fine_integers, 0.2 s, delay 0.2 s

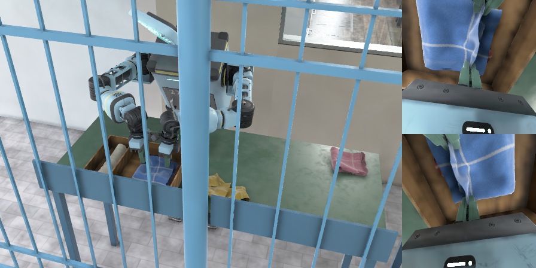R 587 -52 54, 1 7 -100, 100 0 1, 2. L 582 56 52, 1 -8 -100, -100 0 -1, 2. Base. Camera 1869 566 1170, -79 -22 -58, -27 96 0
58708,-5181,5413,-21872,-21920,-954,241,58250,5561,5171,21843,-21787,980,238,0,0,0

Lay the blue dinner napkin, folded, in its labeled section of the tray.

58331,-5192,5054,-21797,-21864,-946,0,57945,5610,4928,21829,-21752,892,0,0,22,0
